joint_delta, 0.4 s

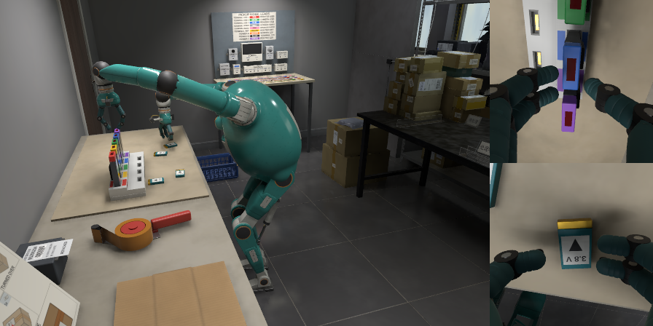R joints 102 51 -62 113 -90 97 -34, 445 -76 53, 1 1 -100, 46 -89 0, 44, tips 0 -31 129, 12 30 130, -12 30 131. L joints 139 54 -103 55 -59 97 39, 619 219 225, -3 -1 -100, 98 19 -3, 24, tips 0 21 145, 12 -20 146, -12 -20 146. Torso joints 398. Base. Camera 160 1725 637, -6 -92 -38, -100 8 -3

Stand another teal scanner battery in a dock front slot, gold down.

R486504494503486490495501t500500500i500500500m500500500 L500500500500500500500499t500500500i500500500m500500500 B500500500
